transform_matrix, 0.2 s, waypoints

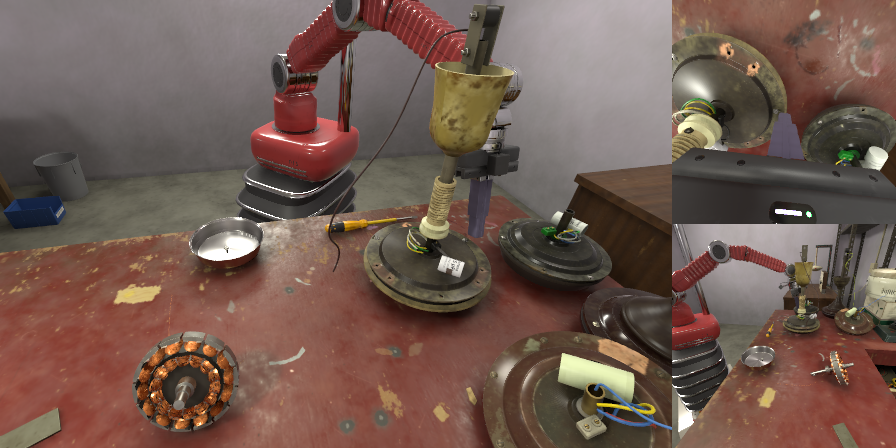R 389 707 85, 17 19 -97, -79 62 -2, 0. Camera 1030 728 479, -73 -39 -57, -50 87 4
matrix: -0.595 -0.786 0.167 0.389 -0.764 0.617 0.186 0.707 -0.249 -0.017 -0.968 0.085; gripper: 0.000

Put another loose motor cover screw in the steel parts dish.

matrix: -0.672 -0.700 0.243 0.390 -0.677 0.713 0.182 0.707 -0.301 -0.043 -0.953 0.088; gripper: 0.015
